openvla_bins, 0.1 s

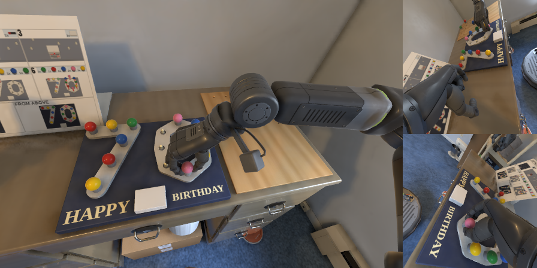R -34 84 402, -7 65 75, -99 1 -10, 15, tips 15 31 123, 23 61 125, 6 61 124, -10 43 56, -22 42 51. L -427 60 248, -7 65 75, -73 47 -48, 32, tips 16 -15 108, 16 -79 109, 6 -44 74, -10 -40 66, -21 -39 59. Base. Head -15 33. Camera 411, 8 -66 -75

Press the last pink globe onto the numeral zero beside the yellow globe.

128 129 128 128 128 128 1 128 128 128 128 128 128 128 128 128 128 128 128 128 128 128 128 128 128 128 128 128 84 128 128 128 128 128 128 128 128 128 128 128 128 128 128 128 128 128 128 128 128
